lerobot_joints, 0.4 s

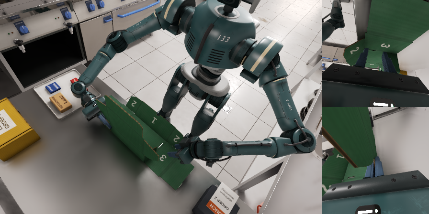R joints 57 31 -68 52 139 -70 84, 558 -107 64, -3 94 -34, 100 1 -4, 2. L joints 55 58 -70 105 93 -58 -52, 443 166 57, 9 -56 -82, 100 4 8, 40. Torso joints 461. Base. Camera 798 281 806, -51 -33 -79, -67 73 13
{"right_j1.pos": 56.7, "right_j2.pos": 31.3, "right_j3.pos": -67.6, "right_j4.pos": 51.9, "right_j5.pos": 139.0, "right_j6.pos": -70.1, "right_j7.pos": 84.2, "right_grip.pos": 2, "left_j1.pos": 54.8, "left_j2.pos": 57.7, "left_j3.pos": -70.1, "left_j4.pos": 105.4, "left_j5.pos": 93.0, "left_j6.pos": -57.8, "left_j7.pos": -51.5, "left_grip.pos": 36, "t1.pos": 461.1, "forward.pos": 0.0, "left.pos": 0.0, "turn_left.pos": 0.0}

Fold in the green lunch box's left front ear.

{"right_j1.pos": 56.6, "right_j2.pos": 31.4, "right_j3.pos": -67.5, "right_j4.pos": 52.0, "right_j5.pos": 139.1, "right_j6.pos": -70.0, "right_j7.pos": 83.9, "right_grip.pos": 0, "left_j1.pos": 46.2, "left_j2.pos": 71.5, "left_j3.pos": -75.4, "left_j4.pos": 133.3, "left_j5.pos": 45.7, "left_j6.pos": -50.6, "left_j7.pos": -23.9, "left_grip.pos": 16, "t1.pos": 461.1, "forward.pos": -0.2, "left.pos": 0.1, "turn_left.pos": 0.0}
